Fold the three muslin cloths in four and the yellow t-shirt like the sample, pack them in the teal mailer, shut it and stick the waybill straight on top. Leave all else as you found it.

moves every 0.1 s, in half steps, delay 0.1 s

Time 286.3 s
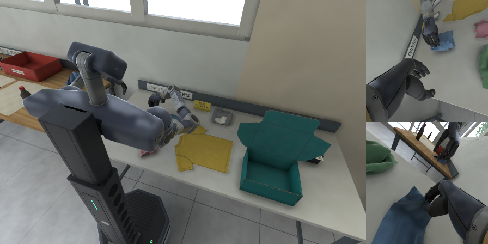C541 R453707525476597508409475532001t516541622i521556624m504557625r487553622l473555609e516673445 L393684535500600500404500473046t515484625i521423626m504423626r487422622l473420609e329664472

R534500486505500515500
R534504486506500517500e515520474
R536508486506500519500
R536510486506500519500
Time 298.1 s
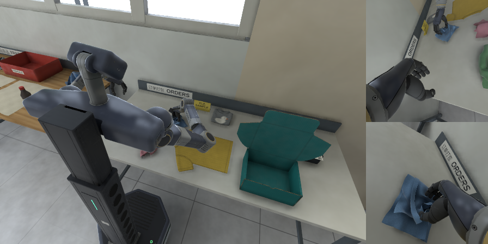C541 R496722512500600500452500588050t515515624i521579626m504579625r487579622l472582609e535679417 L393684535500600500404500473046t515484625i521423626m504423626r487422622l473420609e329664472

hold
R503490497
R507480494
R510470492
R512462489
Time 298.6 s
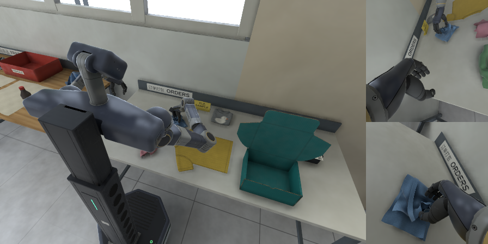C541 R497719511500600500452500588050t515515624i521579626m504579625r487579622l472582609e536678416 L393684535500600500404500473046t515484625i521423626m504423626r487422622l473420609e329664472

R513452487500502500500e518478496
R513446483500504500500e520474496
R512446479500506500500
R507448478500506500500
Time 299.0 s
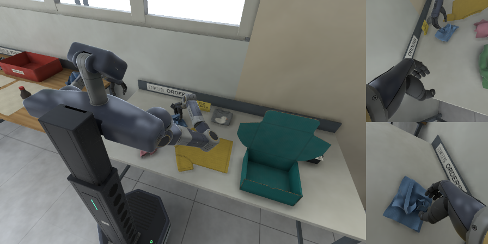C541 R500709508500600500454500589050t515515624i521579626m504579625r487579622l472582609e540673414 L393684535500600500404500473046t515484625i521423626m504423626r487422622l473420609e329665472

R507448474500508500500
R504448471500508500500
R503448467500508500500
R500450463498508500500e515478486
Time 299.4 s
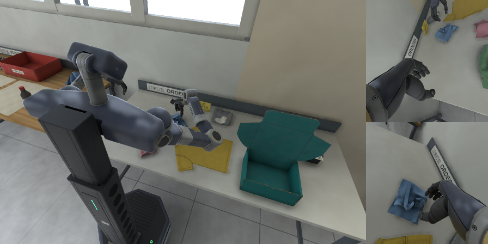C541 R501697503500600501459499591050t515515624i521579626m504579625r487579622l472582609e543670411 L393684535500600500404500473046t515484625i521423626m504423626r487422622l473420609e329665472

R501456465498508500500e515478486
R499462467500506500500
R498472474500504500500
R498480482
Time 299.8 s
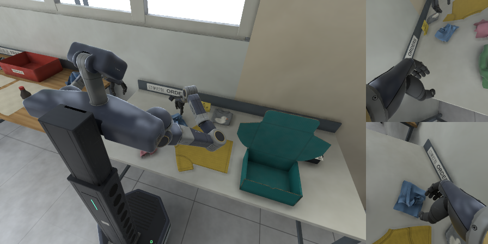C541 R501689496500600501464500593050t515515624i521579626m504579625r487579622l472582609e545667409 L393684535500600500404500473046t515484625i521423626m504423626r487422622l473420609e329665472

R498490490
R499496496
hold
hold
B499500500
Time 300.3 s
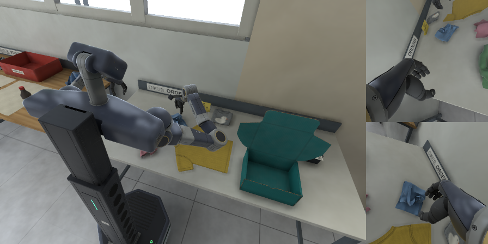C541 R501686494500600500464500593050t515515624i521579626m504579625r487579622l472582609e546666408 L393684535500600500404500473046t515484625i521423626m504423626r487422622l473420609e329665472

B491502500
B477506500
B462510500
B453512499
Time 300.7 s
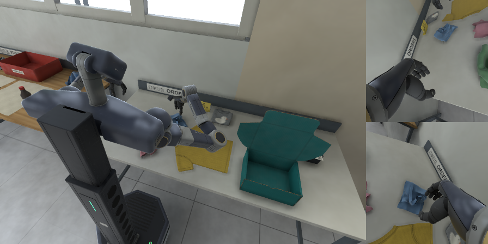C541 R499687492500600500464500593050t515515624i521579626m504579625r487579622l472582609e543666404 L392684532499600499404499473046t515484625i521423626m504423626r487422622l473420609e326665468

B450513499
R500500498500502500500 B454512500
B465509500
B481504500
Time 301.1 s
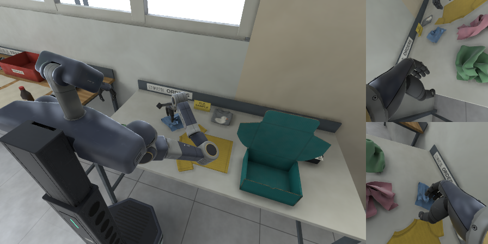C541 R486686471500600501465500594050t515515624i521579626m504579625r487579622l472582609e531666386 L378683512500600500404500473046t515484625i521423626m504423626r487422622l473420609e314665451

B493504500
R508504507 B493513500
B486527499
B478539500
